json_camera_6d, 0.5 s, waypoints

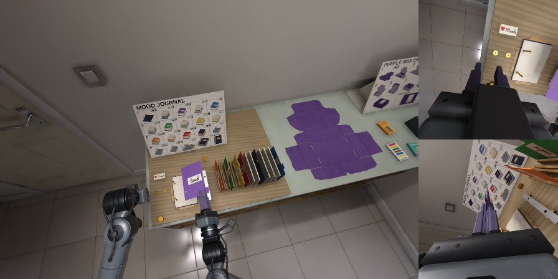R -25 221 705, -20 -84 50, 48 36 80, 1. L -279 233 717, -5 23 97, 98 -19 10, 30. Base. Head 0 62. Camera 1689, 0 -47 -88
{"right": {"position": [-0.025, 0.221, 0.705], "rotation": [0.854, -0.400, -0.333, 0.481, 0.360, 0.800], "gripper": 0.001}, "left": {"position": [-0.279, 0.233, 0.717], "rotation": [-0.204, -0.954, 0.217, 0.978, -0.187, 0.096], "gripper": 0.030}, "base": [0.000, 0.000, 0.000], "head": [-0.002, 1.084]}

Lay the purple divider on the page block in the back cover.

{"right": {"position": [-0.071, 0.264, 0.751], "rotation": [0.974, -0.219, 0.059, 0.067, 0.528, 0.846], "gripper": 0.000}, "left": {"position": [-0.279, 0.233, 0.717], "rotation": [-0.204, -0.955, 0.217, 0.978, -0.187, 0.096], "gripper": 0.030}, "base": [0.000, 0.000, 0.000], "head": [-0.001, 1.084]}
